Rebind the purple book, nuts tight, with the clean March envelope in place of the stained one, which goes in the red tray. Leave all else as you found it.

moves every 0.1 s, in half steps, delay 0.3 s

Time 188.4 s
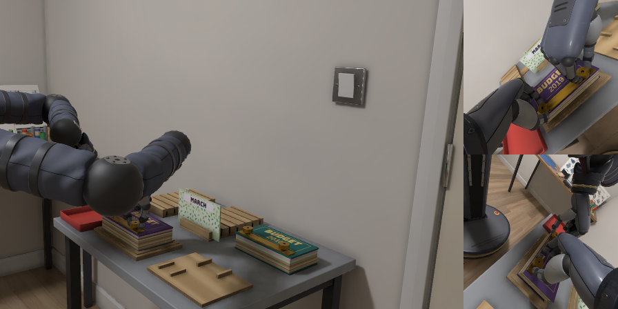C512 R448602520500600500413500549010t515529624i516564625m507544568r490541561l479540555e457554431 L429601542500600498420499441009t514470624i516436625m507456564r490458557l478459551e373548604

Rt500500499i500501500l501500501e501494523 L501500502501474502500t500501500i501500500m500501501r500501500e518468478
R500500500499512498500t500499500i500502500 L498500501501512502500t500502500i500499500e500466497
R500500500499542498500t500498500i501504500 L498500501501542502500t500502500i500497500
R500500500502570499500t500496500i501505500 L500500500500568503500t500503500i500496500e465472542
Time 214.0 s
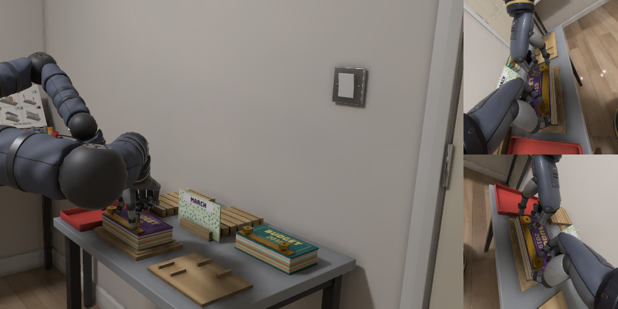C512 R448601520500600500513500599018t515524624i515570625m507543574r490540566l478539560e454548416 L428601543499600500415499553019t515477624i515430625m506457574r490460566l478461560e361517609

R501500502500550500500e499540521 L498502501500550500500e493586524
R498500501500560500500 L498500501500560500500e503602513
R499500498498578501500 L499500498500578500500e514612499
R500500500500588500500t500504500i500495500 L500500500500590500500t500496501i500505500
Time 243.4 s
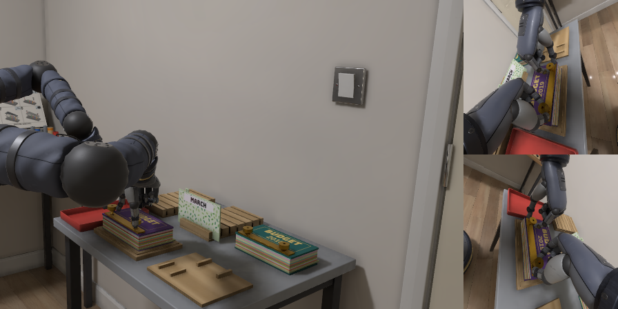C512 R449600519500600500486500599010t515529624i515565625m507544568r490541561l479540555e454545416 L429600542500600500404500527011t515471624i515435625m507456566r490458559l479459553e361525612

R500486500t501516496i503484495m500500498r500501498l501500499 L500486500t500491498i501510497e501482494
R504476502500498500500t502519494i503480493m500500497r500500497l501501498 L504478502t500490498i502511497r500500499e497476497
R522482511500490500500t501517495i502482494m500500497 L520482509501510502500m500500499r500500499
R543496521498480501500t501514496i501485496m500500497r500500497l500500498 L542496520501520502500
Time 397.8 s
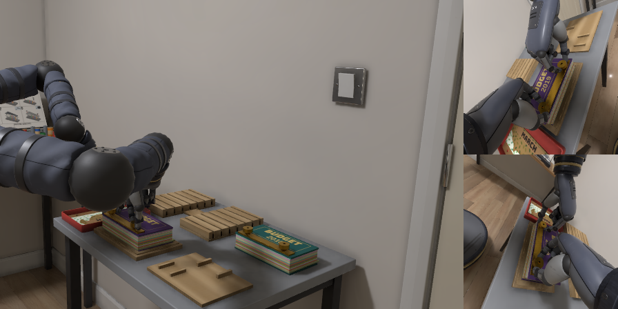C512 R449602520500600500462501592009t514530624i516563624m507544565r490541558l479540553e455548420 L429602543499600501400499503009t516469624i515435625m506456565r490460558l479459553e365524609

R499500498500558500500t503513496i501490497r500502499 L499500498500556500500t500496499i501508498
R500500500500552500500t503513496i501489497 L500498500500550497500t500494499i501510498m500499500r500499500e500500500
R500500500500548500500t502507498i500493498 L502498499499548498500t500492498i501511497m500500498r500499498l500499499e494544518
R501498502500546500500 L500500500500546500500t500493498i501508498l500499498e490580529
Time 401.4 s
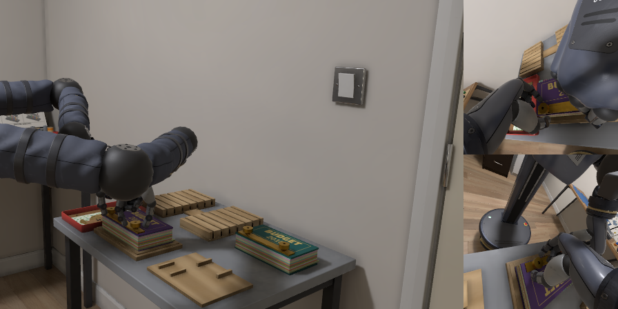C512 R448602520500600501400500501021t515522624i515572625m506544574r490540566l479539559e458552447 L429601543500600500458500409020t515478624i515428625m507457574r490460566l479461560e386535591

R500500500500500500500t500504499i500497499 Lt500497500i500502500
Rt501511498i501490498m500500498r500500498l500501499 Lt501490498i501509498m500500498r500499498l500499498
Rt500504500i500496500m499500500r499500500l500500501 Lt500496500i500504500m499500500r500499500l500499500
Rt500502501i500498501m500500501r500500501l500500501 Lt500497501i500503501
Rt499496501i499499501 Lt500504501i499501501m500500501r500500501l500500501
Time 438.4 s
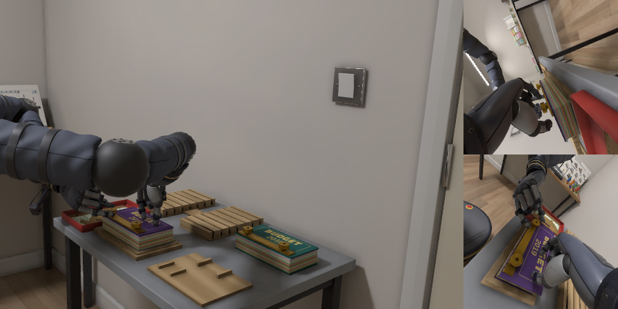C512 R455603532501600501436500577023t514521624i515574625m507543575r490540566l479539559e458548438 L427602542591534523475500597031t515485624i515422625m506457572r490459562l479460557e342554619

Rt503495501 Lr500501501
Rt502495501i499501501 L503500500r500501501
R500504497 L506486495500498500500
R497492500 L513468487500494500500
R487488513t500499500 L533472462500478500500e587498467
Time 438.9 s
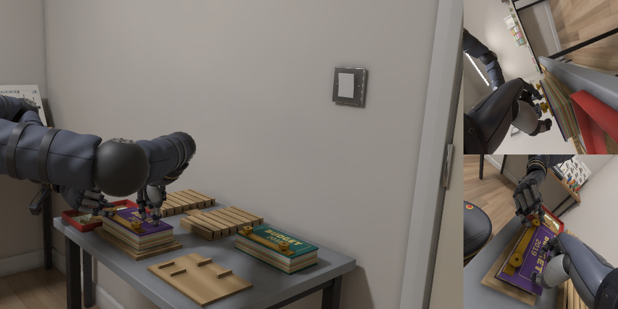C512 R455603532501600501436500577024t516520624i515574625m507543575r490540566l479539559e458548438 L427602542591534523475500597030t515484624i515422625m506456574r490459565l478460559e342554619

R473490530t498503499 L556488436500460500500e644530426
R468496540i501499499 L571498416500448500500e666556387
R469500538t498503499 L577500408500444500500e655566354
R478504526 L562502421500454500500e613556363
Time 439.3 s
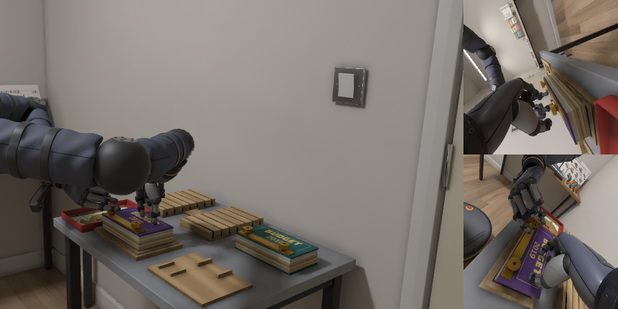C512 R452601535500600500436500577028t517516625i514575626m507543574r490540566l479539559e459547441 L434597535586534537460500592030t515484624i515422625m506456574r490460566l478460559e359555612

R489512509 L539506444500468500500e567538398
R496516501 L521506472500482500500
R498516501
R501514502
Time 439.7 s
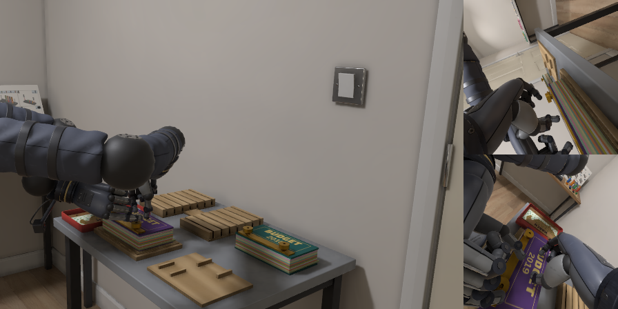C512 R448602540500600500436500577025t515519624i515574625m507543575r490540566l479539559e459547446 L446598522571534562435500576030t515484624i515422625m506456574r490460566l478460559e381564590

hold
L500502500500500500500
Rt500501501i499502501
Lt500498500i500502500
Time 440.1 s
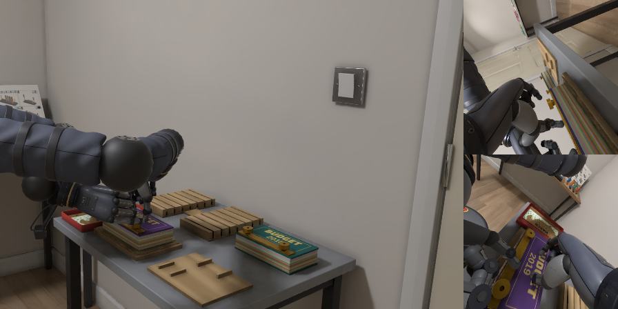C512 R447603541500600500436500577025t515518624i516573625m507543575r490540566l479539559e459548446 L447598519568534565431500572030t515484624i515422625m506456574r490460566l478460559e385567583

L503514500t500489499i501511499m500500499
Rt500501500 L503528500t500499500i500501500m500500501
Ri499503501 L503526500t500497500i500503500m500500501
R502514499 Lt500498501i500502501m500500501
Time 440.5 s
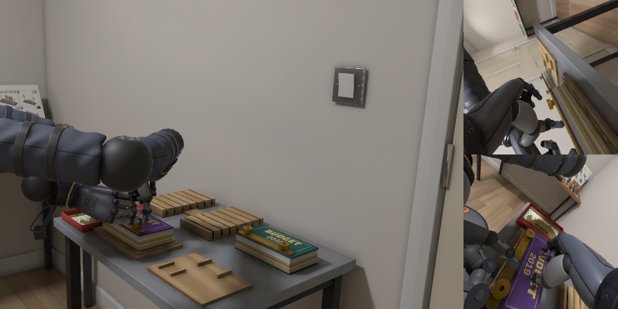C512 R447603541501600500436500577024t515519625i515573625m507543575r490540566l479539559e459548446 L447599519568534565431500572025t515481624i515426625m506456574r490460566l478460559e385567583

Ri499504500
Ri499504500 Lt500496500i500504500
Rt500501500i499504500 Lt500495500i500505500
Lt499495500i499505500
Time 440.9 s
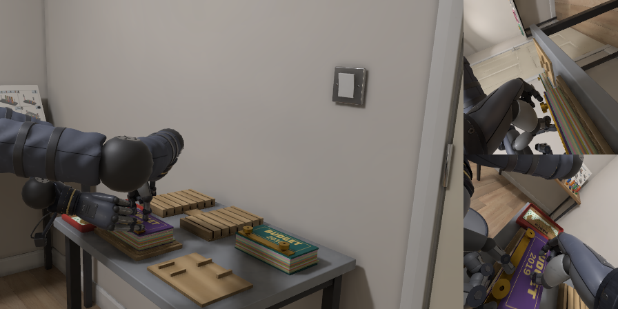C512 R447603540500600501436500577024t515519625i515573626m507543575r490540566l479539559e459548446 L448602519568534565431500572019t515477625i516429626m506457575r490460566l478460559e384569582

Ri499504500 Lt500496500i500505500
Lt500495500i500501500
Lt500496500
Lt500496500
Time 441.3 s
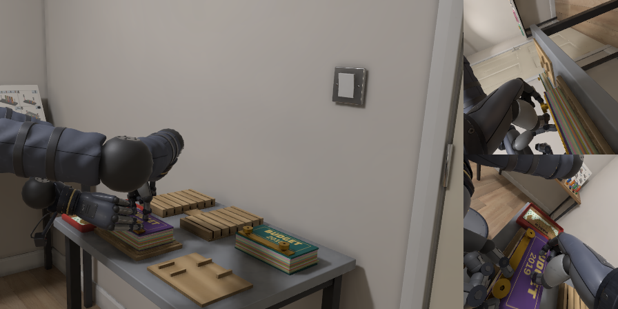C512 R447603540500600501436500577024t515519624i515574625m507543575r490540566l479539559e459548446 L448602519568534565431500572012t515472625i515433626m506457575r490460566l478460559e384569583

Lt502481493i503523492m500500498r500500499
Lt505460479i508543477m500500497r500500497l501500498
Lt509446460i513555457m500500497
Ri500503501 Lt509448461m500500497r500500497l501500497
L500502500500506500500i514555457m500500497r500500497
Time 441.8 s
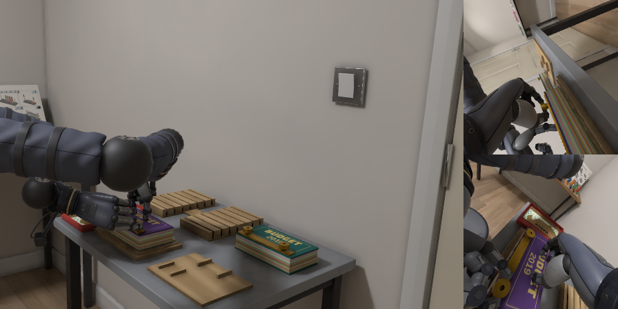C512 R447603540501600500436500577024t515519624i515574625m507543575r490540566l479539559e459548446 L448602519568534565431500572006t516467624i515435625m506456573r490460565l479460559e384569583

Ri500504501 L503500497499512498500t508453465i514557457m500500497r500500497l500500498
L503500495499518498500t508455467i515559456m500500497r500500497l500500498
L502500496500522500500
Rt499502500 L502500496498526501500t507455468m500500497r500499497l500499498
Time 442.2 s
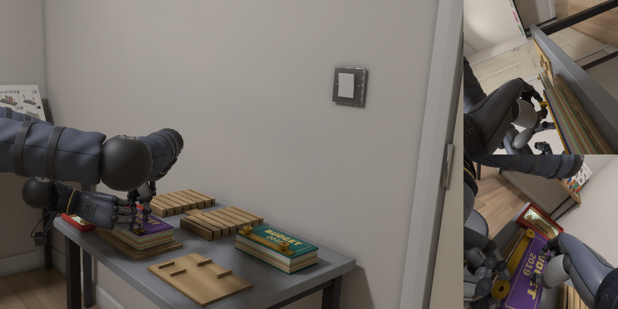C512 R447603541501600500436500577025t515518625i515573625m507543575r490540566l479539559e459548446 L447602520569534564432500574003t516461622i515430624m506456569r490460561l479460556e383569585

Ri499505501 L502500496498528501500
Rt499503500 L502500496500528500500m500500497l500499498e484472534
Rt499503499i500506500 L502500496499526498500
L502500496497528500500t507456468m500499498r499499499l500499498
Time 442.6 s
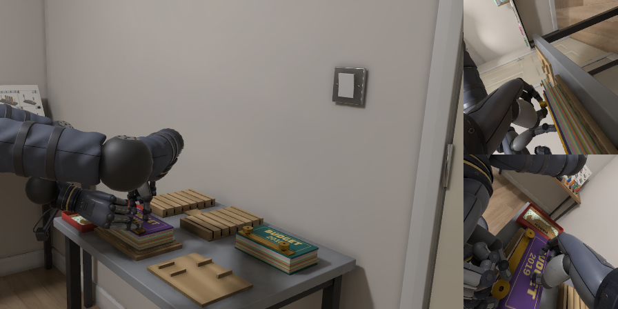C512 R447603541501600500436500577025t515518625i515573625m507543575r490540566l479539559e459548446 L447602521577534554443500582003t516461622i514430624m506456566r491460558l479460553e381566590

L502500496498532501500
Ri499506501 L502500496500532500500
L502500496500532500500r500498499
Rt499502500i499506501 L502500493500530500500t506457469i515561455e481478524
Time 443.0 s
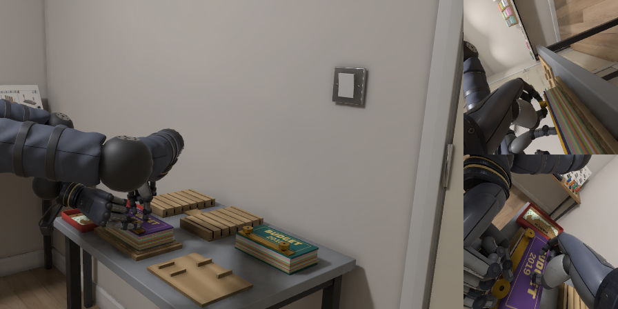C512 R447603541500600501436500577025t515519624i515574625m507543575r490540566l479539559e459548446 L447602521586534537461500592003t516461622i514430624m506456563r490459557l478458551e375560599

L507498496499526498500t508454465i514558461
L513500500499516498500i513554464
L513500497
Rt500500501i500507501 L513500494500502500500t507457467i513556462
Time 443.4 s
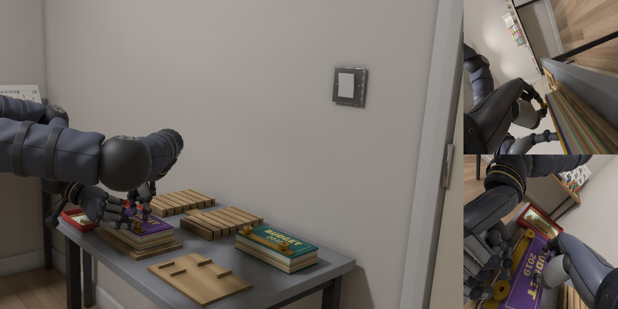C512 R447603541500600501436500577023t514521624i515573625m507543575r490540566l479539559e459549446 L446602520592534521478500597000t516460621i515434622m506455563r490457556l478458551e371557603

hold
Rt500499501 Lt505462475i511550471
Rt500499500 Lt502482492i504524493
Lt500501500i500499500
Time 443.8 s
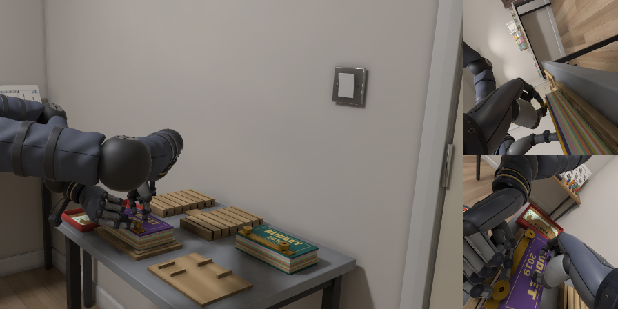C512 R447603541500600501436500577023t514521624i515574625m507543575r490540566l479539559e459549446 L446602521592534517482500598000t517458620i515432623m506455563r490457556l478458551e369556605

Rt500498500 L516500497t500500499i500496500
Lt499499499i499494500
Rt500497500 Lt499500499i499495500
Lt498514501i499490501m500501504r500502504l500501503
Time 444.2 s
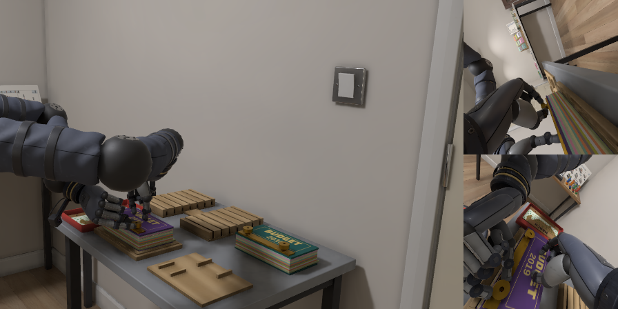C512 R447603541501600501436500577023t514521624i515576626m507543575r490540566l479539559e459548446 L446602520592534517482500598004t517463622i515433623m506455563r490457556l478458551e369556605

Rt500496500i499504500 Lt497520502i500492501m500500506r500501504
Lt497521502i500496501m500500506r500502507l501502506
Rt501496500 Lt499510502i501501501m500500506l500501504
Rt501496501i499502501 Lt500501501m500501505r500500503l500500503
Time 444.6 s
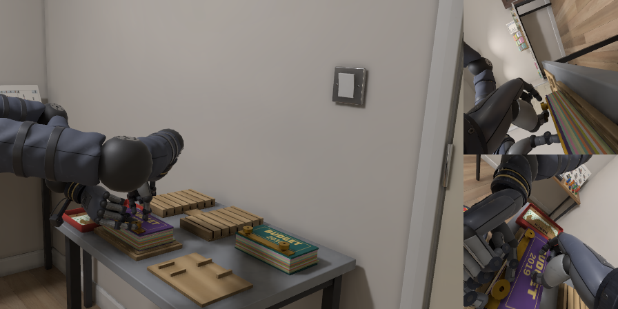C512 R447603541500600501436499577024t515521624i515576626m507543575r490540566l479539559e458548446 L448602520593534517482500598021t516475623i514422624m506456567r490458559l478459553e370556605

Rt501496501 Lr500500502l500500502
Lm500500502r500500502
Ri500502500
Lr500500502l501500501
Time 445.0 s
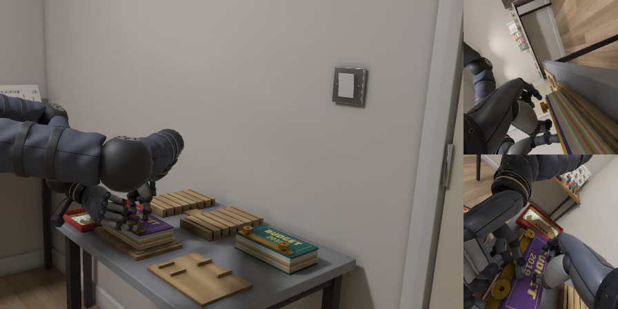C512 R447603541500600501436499577025t515519624i515575626m507543575r490540566l479539559e459548446 L448602520593534516483500598029t515484624i515423625m506457573r490459563l478460557e370556605

Lt500498500i500502500l501501501
L503500497500482500500t501491499i501508499r500501500
L505502493500460500500t500499500i500501500e539522460
L505502491500450500500t500501500e549534444
Ri499501500 L505502491500450500500t499500501i499500501e547540435
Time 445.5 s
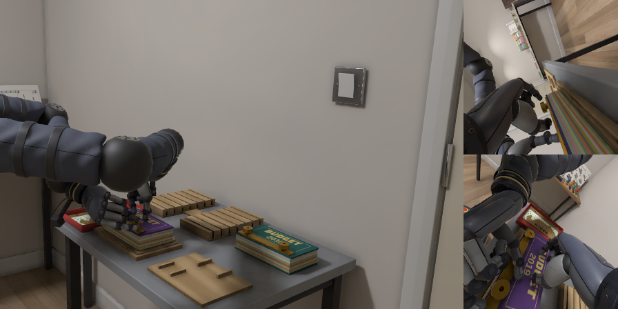C512 R447603541500600501436500577026t515519624i515575626m507543575r490540566l479539559e459548446 L448602520592534518481500598027t515482624i515425625m506456574r490459566l479461559e370556605

Rt500499500i500501500 L503502495500466500500t500496500i500504500r500500501
L502500499500486500500t500495500i500505500
Lt500494500i500505500
Li500504500
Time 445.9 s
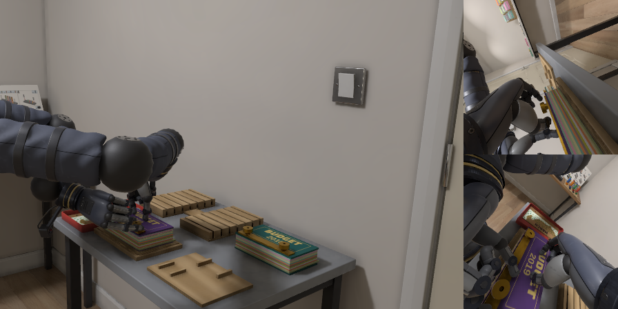C512 R447603541500600501436500577026t515519624i515576626m507543575r490540566l479539559e459548446 L448602519580534549448500585022t515479625i515427626m506456574r490460566l479461559e380563592

Ri499500500 Lt500496500i500505500
Lt500495500i500505500
Ri500499500 Lt500495500i500505500
L501502502t500495500i500501500
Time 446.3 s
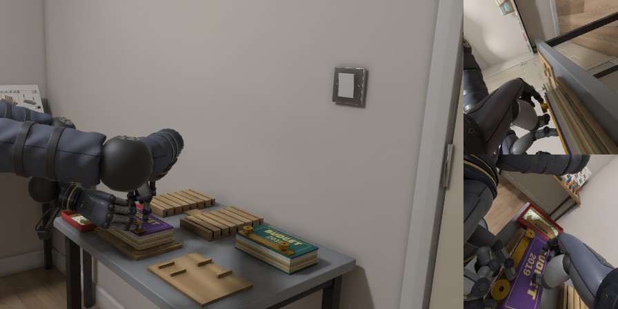C512 R447603541500600501436500577026t515518624i515575625m507543575r490540566l479539559e459548446 L448602519580534550447500585014t515473625i515432625m506456574r490460566l479461559e380564592

Lt502483494i503518494m500500499r500499499
Lt505461480i508539479m500500497r500500497l500499498
Rt500500501 Lt509447462i513553460l501500497
Ri500499500 Lt509447461i513553458m500500497r500500497l501500497
Ri500498500 L500500500500504500500i514554458m500500497r500500497l501500497
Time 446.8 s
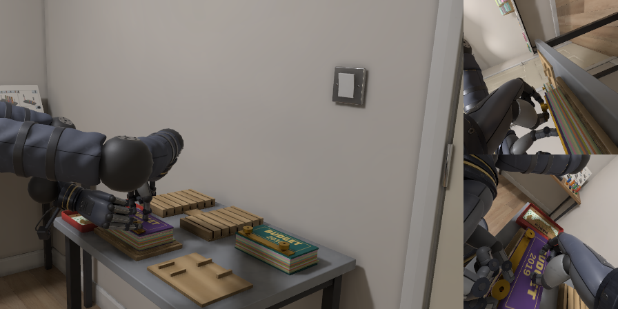C512 R447603541500600501436500577026t515518624i515575625m507543575r490540566l479539559e459548446 L448602520580534550447500585007t516468624i516436625m506456573r490460565l479461559e380564592

Rt500501500 L502500496500512500500t508451465i514556457m500500497r500500497
L502500493498518501500t508454467i515558457m500500497r500500497l500500498
L501500494498524501500m500500497r500500497l500500498
L501500494500526500500
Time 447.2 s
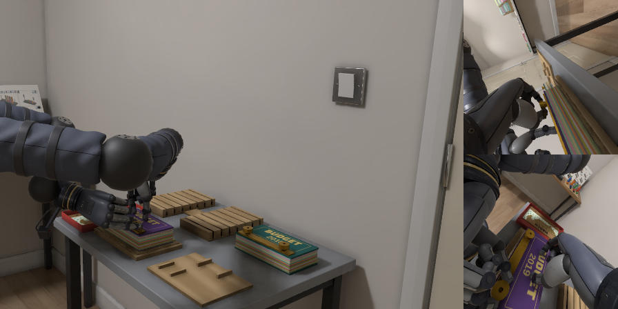C512 R447603541501600500436500577026t515518625i515574625m507543575r490540566l479539559e459548446 L448603521581534548449500586003t516462622i515431624m507456569r490460561l480461555e379563593

Rt499502499 L501500494500526500500m500500497r500499498l500499498
L502500493498528501500
Rt499503499 L501500492498528501500t506457469i515560455m500499497r499499498
Rt500503500 L501500492500528500500
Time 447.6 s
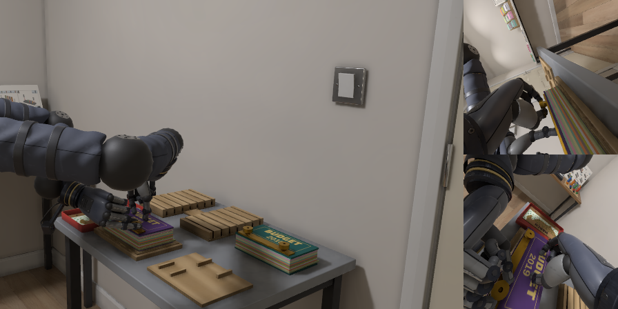C512 R447603541501600500436500577026t515517625i515574625m507543575r490540566l479539559e459548446 L448602521587534535463500593003t516461621i514430624m507456566r491460559l479460553e375559599

L497500490498526501500i515560456r499499499l500499499e484484518
L491498489497518500500i514558459e490490510
Rt499502500 Le497498503
Lt508458470i514558458r500498499l500499500
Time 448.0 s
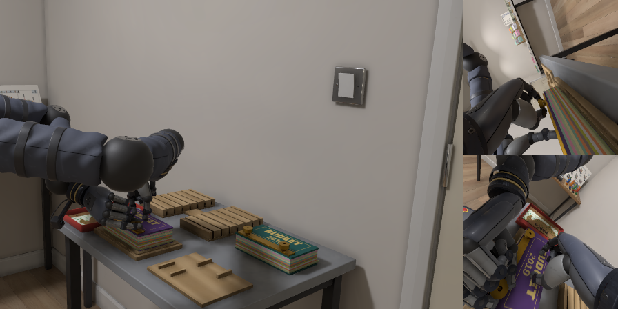C512 R447603541500600501436499577025t516519624i515574625m507543575r490540566l479539559e459548446 L449603522591534522477499597001t515460621i515432623m507455563r490459557l479460552e372556603

hold
Lt506463476i512553467
Lt502483493i504526492r500501500
Ri500499501 Lt500501500i500499500l500501500
Rt498501501 Lt500501500i500497500
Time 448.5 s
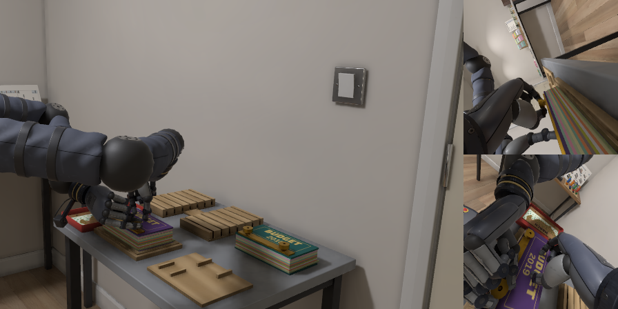C512 R447603541500600501436500577024t516520624i515574625m507543575r490540566l479539559e459548446 L449603522592534518481500598001t515460621i515432623m507455563r490457556l478458551e370555605

Lt500499498i500495499
Lt500499498i500495500
Rt499500500i500499500 Lt501512500i500490501m500501504r500502502l500500502
Lt501517501i500492501m500501506r500501506l501501503
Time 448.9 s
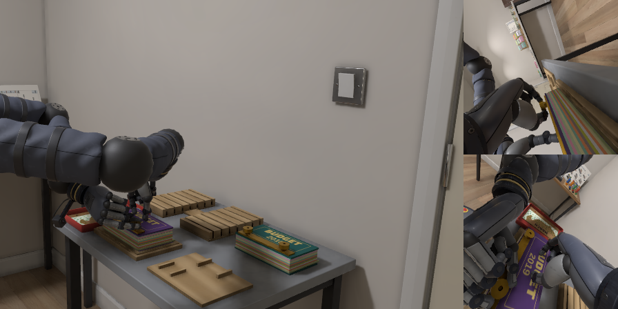C512 R447603541500600501436499577024t515520625i515574626m507543575r490540566l479539559e458548446 L448602520593534517482500598009t515466623i515430624m507455563r490458556l478459551e370555604

Lt501517502i500496501m500500507r500500505l501502506
Ri500499499 Lt500507502i500502501m500500506r500500504
Rt499499499 Lm500500505l500500503
Lr500500502l500500502
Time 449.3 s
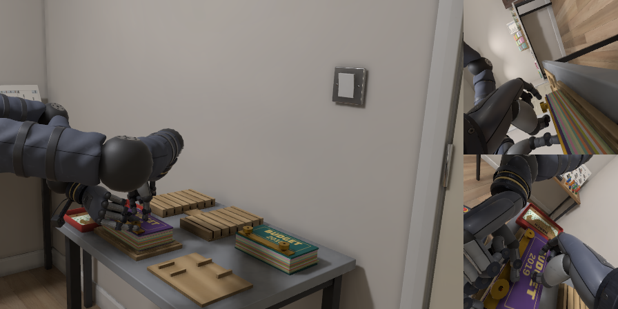C512 R447603541500600501436500577023t515520625i515574626m507543575r490540566l479539559e458548446 L448602520593534516483500598028t515482623i515421624m507456568r490460561l478460555e370555604

Lm500500502r500500502
Rt499499500 Lt500499500r500500502l501500502
Lr500500502
R503512497 Lr500500502
R503492497 L500486503
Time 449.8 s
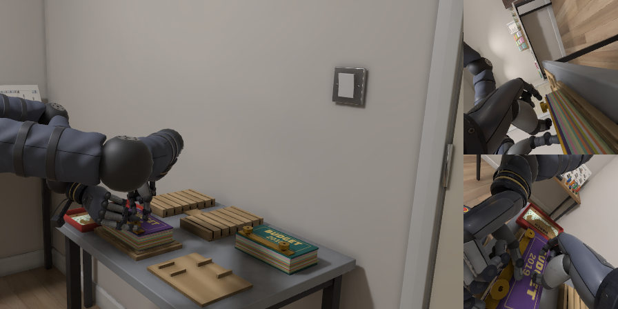C512 R447603541500600501436500577024t515520624i515574625m507543575r490540566l479539559e459548446 L448602520593534516483500598028t515483625i515424625m507456574r490460565l479461559e370555604

R505466496i501499501 L497466503
R514438486t500499501i500500501 L485450510
R524426467t501500500e503460469 L466442518
R534426454 L453436528
R540428451i500500499 L450436531
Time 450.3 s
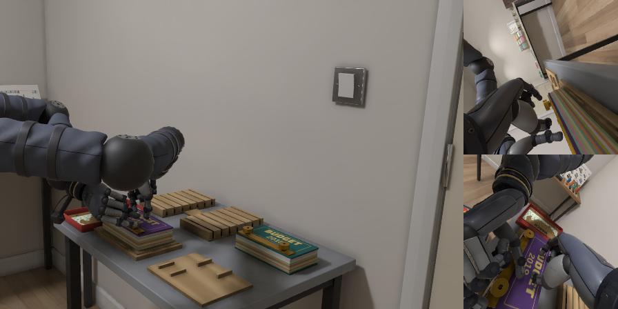C512 R448600540500600500436500577024t514519624i515574625m507543575r490540566l479539559e459547446 L448599520593534516483500598028t515483625i515424625m507456574r490460566l479461560e370553605

R538438458e500486482 L459446526e460444527
R529454466e498480476 L468458518e468454518
R516474479 L482476512
R506490492
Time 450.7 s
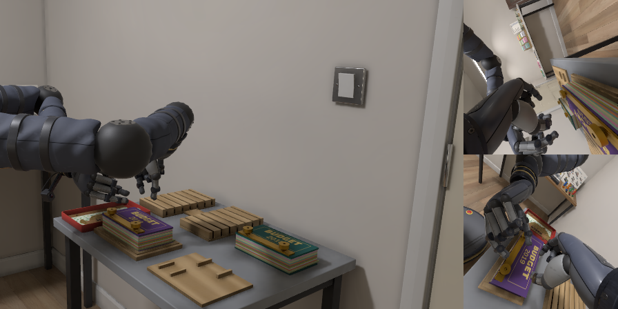C512 R455585532501600501436500577024t515519624i515574626m507543575r490540566l479539559e459540438 L439586525593534516483500598028t515483625i515424625m507456574r490460566l479461560e363542612

L500500500
hold
hold
hold
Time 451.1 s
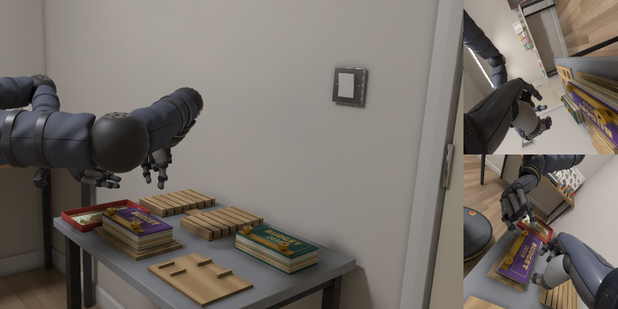C512 R458578527500600500436500577025t515519624i515574625m507543575r490540566l479539559e459537434 L434580528593534516483500598028t515483625i515424625m507456574r490460566l479461560e358536615

hold
R500500500 L497500500
hold
hold
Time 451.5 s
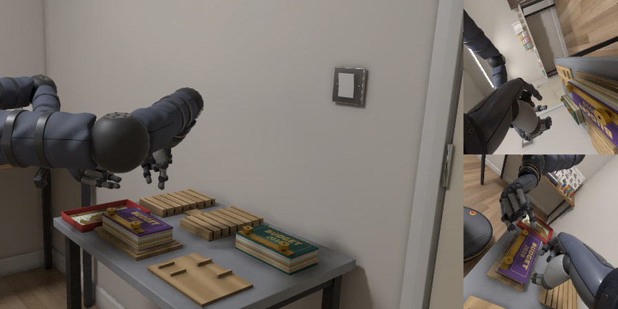C512 R459578527500600500436500577025t515519624i515574625m507543575r490540566l479539559e459537435 L435580528593534516482500598028t515483625i515424625m507456574r490460566l479461560e358536614

hold
hold
hold
hold
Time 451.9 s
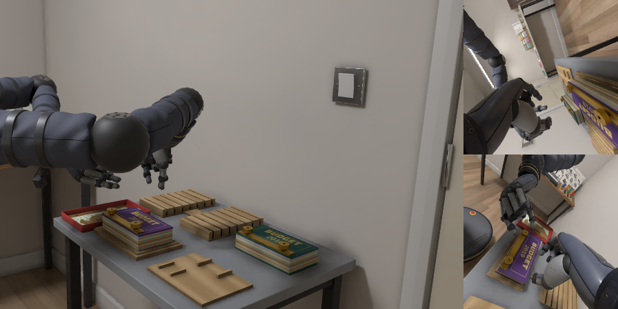C512 R459578527500600500436500577025t515519624i515574625m507543575r490540566l479539559e459537435 L434580528593534516482500598028t515483625i515424625m507456574r490460566l479461560e358536614

hold
hold
hold
hold
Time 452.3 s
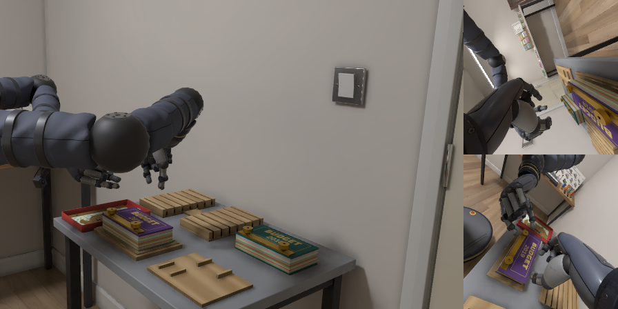C512 R459578527500600500436500577025t515519624i515574625m507543575r490540566l479539559e459537435 L434580528593534516482500598028t515483625i515424625m507456574r490460566l479461560e358536614

done
